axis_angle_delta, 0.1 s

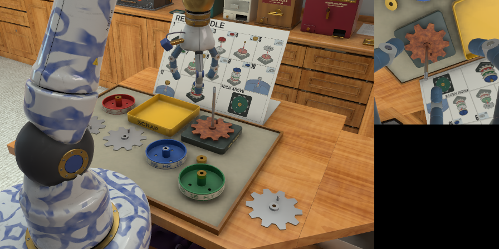R 514 60 202, 5 5 -100, 73 68 7, 87, tips 0 -52 147, 44 26 147, -44 26 147. Base. Camera -165 -411 572, 69 50 -53, 59 -80 1

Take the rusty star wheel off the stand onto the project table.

position: 0.2 -5.0 0.5; rotation: -0.52 0.26 -0.82 1.2; gripper: 8.8; thumb: 0.0 0.1 -0.1; index: 0.1 0.0 0.0; middle: 0.0 0.0 0.0
base: 0.0 0.0 0.0
